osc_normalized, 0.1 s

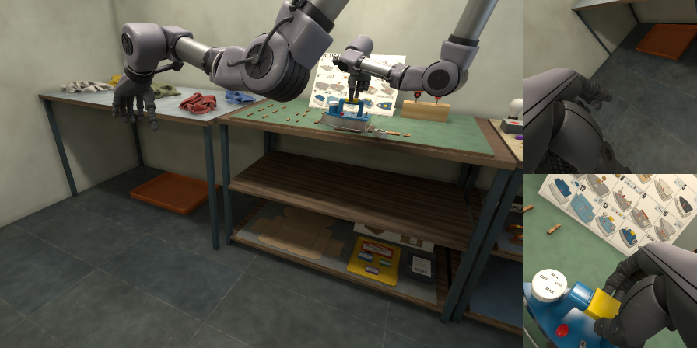R 462 -382 909, 5 0 -100, 33 -94 2, 25, tips 14 26 123, 22 66 124, 5 66 122, -12 43 56, -28 40 51. L 593 424 930, 0 0 -100, -100 0 0, 96, tips 15 12 123, 26 -105 124, 5 -106 125, -16 -106 122, -40 -102 103. Base. Camera -173 708 1141, 66 -61 -43, -68 -74 1

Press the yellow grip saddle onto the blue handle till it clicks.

[-0.002, 0.001, 0.023, 0.000, 0.000, 0.000, 0.78, 0.000, 0.000, 0.000, 0.000, 0.000, 0.000, 0.000, 0.000, 0.000, 0.000, 0.000, 0.000, 0.000, 0.000, 0.000, 0.000, 0.000, 0.000, 0.000, 0.000, 0.000, -1.00, 0.000, 0.000, 0.000, 0.000, 0.000, 0.000, 0.000, 0.000, 0.000, 0.000, 0.000, 0.000, 0.000, 0.000, 0.000, 0.000, 0.000, 0.000]
